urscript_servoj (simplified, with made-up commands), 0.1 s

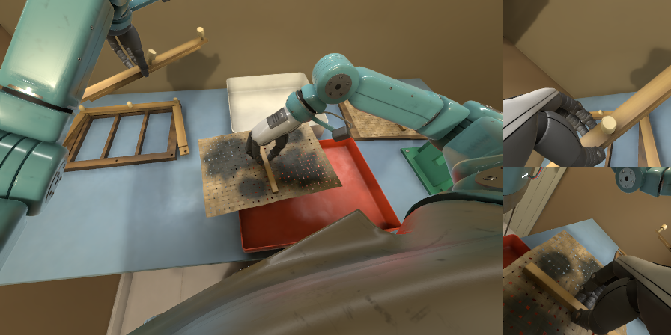R joints 42 63 -37 132 86 -67 -20, 370 -178 133, 3 5 -100, 26 96 6, 9, tips 15 34 124, 24 57 126, 7 58 125. L joints 86 -8 -45 60 12 -103 63, 648 20 269, 8 -3 -100, -90 -42 -6, 24, tips 16 -27 124, 25 -66 125, 7 -66 125. Torso joints 292. Base. Head -26 57. Camera 137 -30 513, 49 -24 -84, -44 -90 0
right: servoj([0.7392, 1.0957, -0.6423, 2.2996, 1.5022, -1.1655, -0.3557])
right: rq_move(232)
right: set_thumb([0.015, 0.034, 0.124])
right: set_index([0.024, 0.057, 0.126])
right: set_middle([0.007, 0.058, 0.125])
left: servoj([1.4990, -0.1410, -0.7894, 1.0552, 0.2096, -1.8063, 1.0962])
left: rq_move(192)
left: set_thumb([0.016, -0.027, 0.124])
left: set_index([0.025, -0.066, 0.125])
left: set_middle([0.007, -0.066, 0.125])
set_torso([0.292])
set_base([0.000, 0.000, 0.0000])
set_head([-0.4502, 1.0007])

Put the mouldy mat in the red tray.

right: servoj([0.7405, 1.0948, -0.6426, 2.2998, 1.5018, -1.1669, -0.3543])
right: rq_move(255)
right: set_thumb([0.018, 0.047, 0.120])
right: set_index([0.022, 0.048, 0.123])
right: set_middle([0.006, 0.053, 0.123])
left: servoj([1.4988, -0.1401, -0.7885, 1.0567, 0.2100, -1.8065, 1.0961])
left: rq_move(231)
left: set_thumb([0.018, -0.045, 0.119])
left: set_index([0.023, -0.057, 0.122])
left: set_middle([0.006, -0.058, 0.122])
set_base([-0.003, -0.003, -0.0059])
